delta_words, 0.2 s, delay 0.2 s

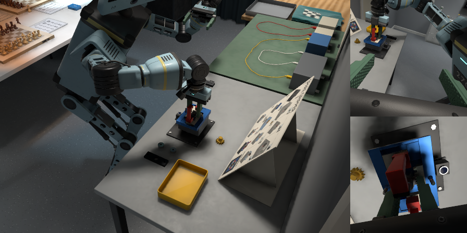R 78 775 913, 0 100 1, -87 0 50, 28. L 102 608 1364, -43 21 -88, -90 -4 44, 110. Base. Camera 870, 0 66 75, 100 0 0

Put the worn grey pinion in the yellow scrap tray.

R near 1 cw 1 close 28 L right 0 B500500500
